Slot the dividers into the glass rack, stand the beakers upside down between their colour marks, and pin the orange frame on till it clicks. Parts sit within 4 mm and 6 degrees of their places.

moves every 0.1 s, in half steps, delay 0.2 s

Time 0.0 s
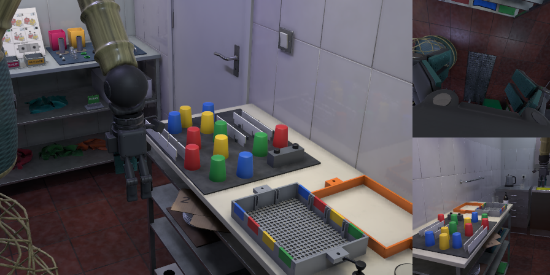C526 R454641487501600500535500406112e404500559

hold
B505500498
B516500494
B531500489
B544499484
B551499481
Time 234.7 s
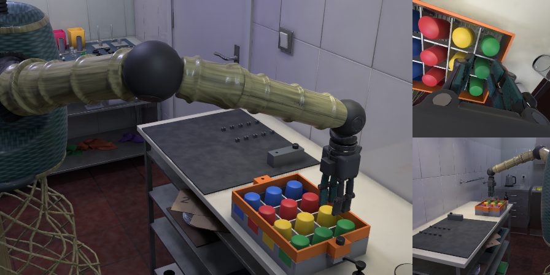C526 R577669520501600499545499411040e471571481

R497498614
R497500612
R497500612e529490563
R497498614e529496563
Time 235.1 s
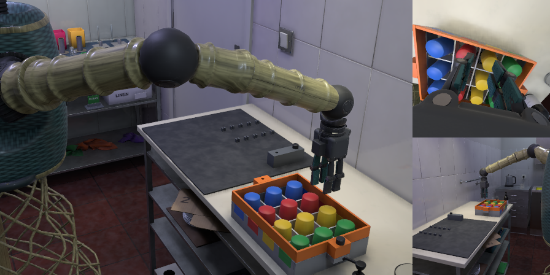C526 R576669545501600499545499411040e478568494

R497498612e529496567
R497500612e527496569
R497500614e525498573
R499498612e523500575
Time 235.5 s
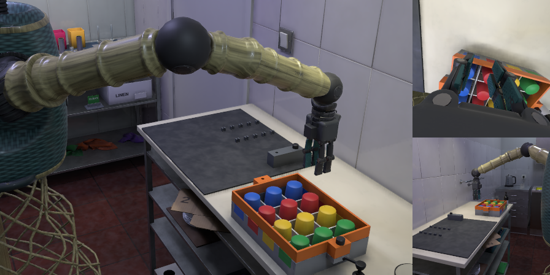C526 R576669573501600499545499411040e484567510

R499498612e523504575
R497500612
R497500610
R497500612
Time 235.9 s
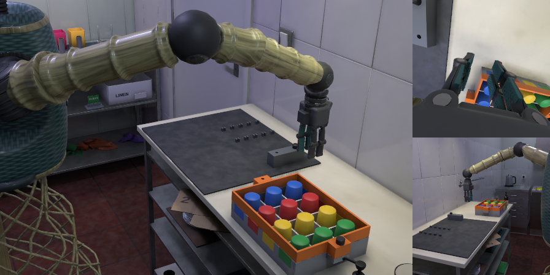C526 R576669594500600499545499411040e490567527

R497498612e515516581
R497502610
R498510596502500500500
R499518582
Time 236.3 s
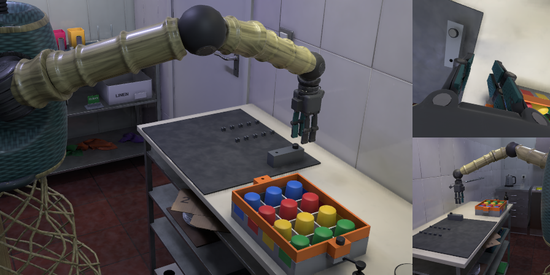C526 R575669619501600499545499411040e493570546

R499532560
R498540538
R499534516e509526512
R500524504
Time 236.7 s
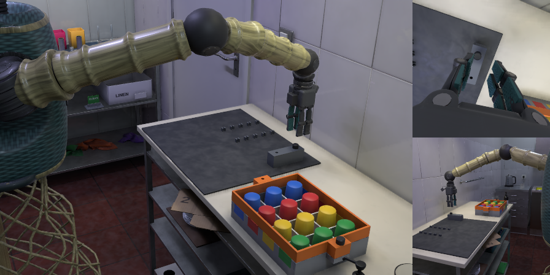C526 R575674635500600500545500411040e494575559

R500510500
hold
hold
hold
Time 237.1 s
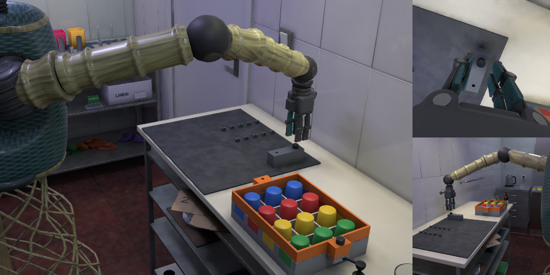C526 R575679637501600500545500411040e495577559

R500500500
hold
R500500500
hold
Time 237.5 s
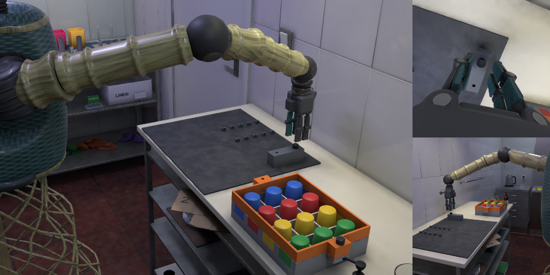C526 R575679637501600500545500411040e495577559

hold
R500504500
R500516500
R498530500
R498536500
R500534500
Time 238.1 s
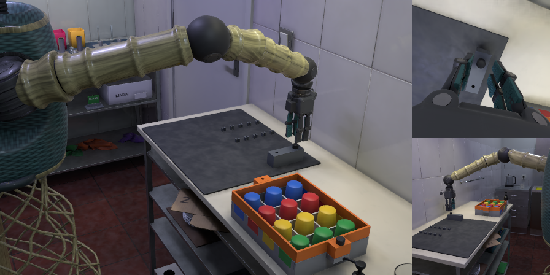C526 R575682637501600500545500411040e496579559

R500526500
R498518500
R500508500
R500502500
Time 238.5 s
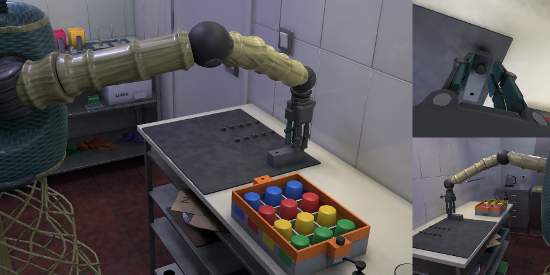C526 R575688636501600500545500411040e496582560

R500500500502500500460
hold
hold
hold
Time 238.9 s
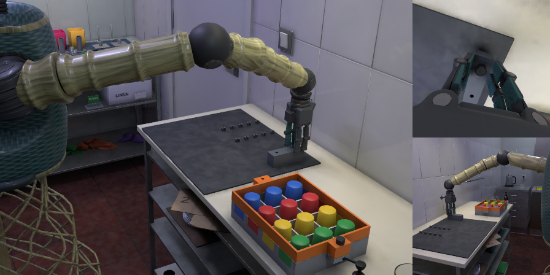C526 R575689637501600501545501411037e496582560

hold
hold
R500502500
R500486500
R500466500e498486492
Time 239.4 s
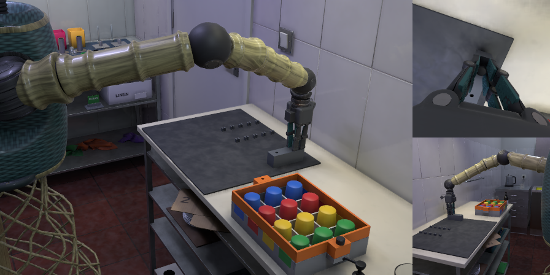C526 R575688636501600501545501411018e496582560

R498438500e494470490
R498424498e490458490
R493422488e489456478
R485436475
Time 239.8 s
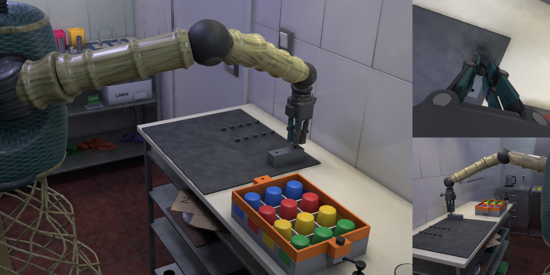C526 R575677636501600501545501411018e495576558

R472452449
R461466428498500502500
R454482412e478458411
R450492406e476466403
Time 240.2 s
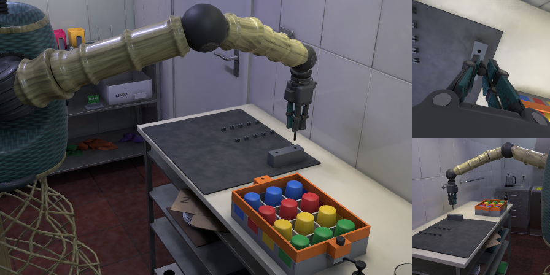C526 R569666626501600501545500411018e491565546

R448500404e472470401
R448500404e470474405
R448498404e466476407
R448498404e462478410
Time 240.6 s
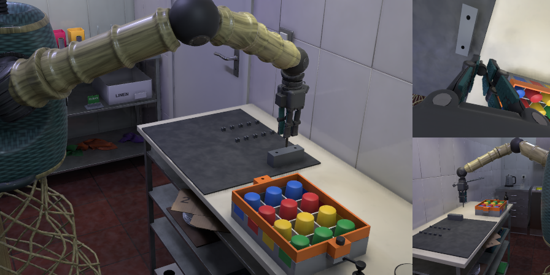C526 R560665608501600501545500411018e485557524

R448500404e460482410
R450500406e458486412
R452500414e459492420
R459500424498500500500e461496430
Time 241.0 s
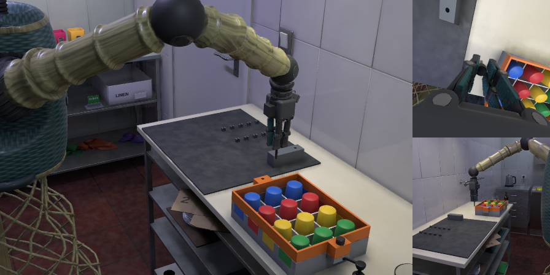C526 R547665584501600501545500411018e476553504

R467502439
R476504457
R487512475
R494516490
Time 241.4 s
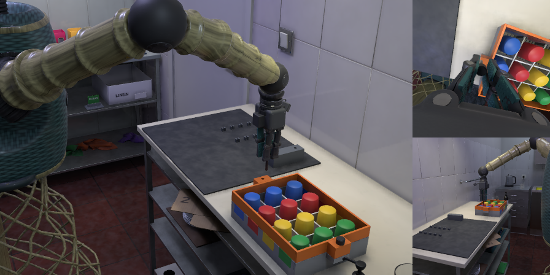C526 R540665571501600501545500411018e469552491

R498512498
hold
hold
hold
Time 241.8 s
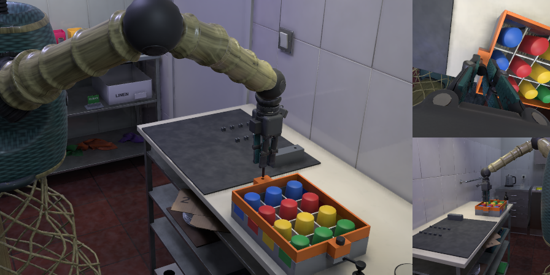C526 R539668569501600500545500411018e469553490

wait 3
R498498502
hold
R500498502
hold
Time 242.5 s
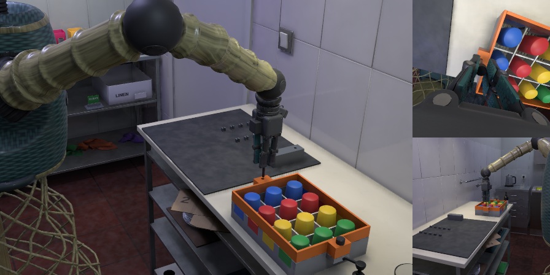C526 R539668569501600500545500411018e468553490

hold
R500502502
R500506502
R498514502
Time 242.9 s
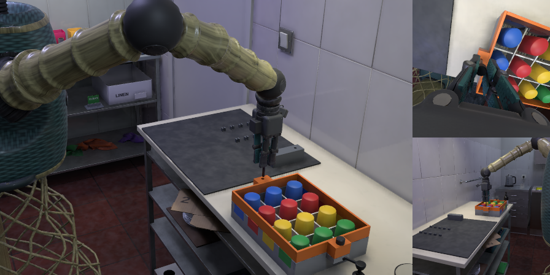C526 R539668569501600500545500411018e469553490

R498522502
R498524500e510516502
R500524500
R500524500
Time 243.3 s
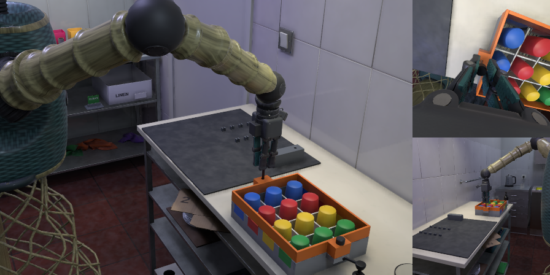C526 R539672569500600500545500411018e470555491

R500524502
R500530502
R500530502
R500538500
